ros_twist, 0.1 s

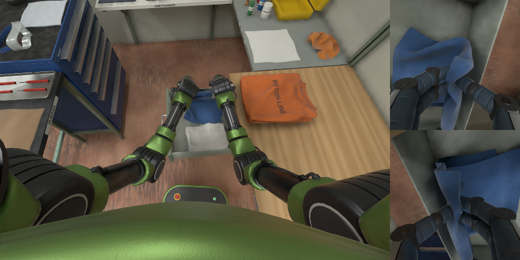R 675 -76 787, 23 7 -97, -97 6 -22, 1, tips 0 -9 143, 12 9 145, -12 9 145. L 661 62 787, 23 -4 -97, 96 19 22, 1, tips 0 9 143, 12 -9 145, -12 -9 145. Base. Head 3 66. Camera 94 3 1590, 40 2 -91, 5 -100 0

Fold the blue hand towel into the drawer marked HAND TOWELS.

right_twist: {linear: {x: -0.075, y: -0.014, z: -0.040}, angular: {x: -0.01, y: -0.21, z: -0.01}}
right_gripper: {position: 0.000}
right_thumb: {thumb_x: 0.000, thumb_y: 0.000, thumb_z: 0.000}
right_index: {index_x: 0.000, index_y: 0.000, index_z: 0.000}
right_middle: {middle_x: 0.000, middle_y: 0.000, middle_z: 0.000}
left_twist: {linear: {x: -0.070, y: -0.010, z: -0.052}, angular: {x: 0.05, y: -0.22, z: 0.00}}
left_gripper: {position: 0.000}
left_thumb: {thumb_x: 0.000, thumb_y: 0.000, thumb_z: 0.000}
left_index: {index_x: 0.000, index_y: 0.000, index_z: 0.000}
left_middle: {middle_x: 0.000, middle_y: 0.000, middle_z: 0.000}
cmd_vel: {linear: {x: 0.000, y: 0.000}, angular: {z: 0.00}}
head: {pan: 0.00, tilt: 0.00}
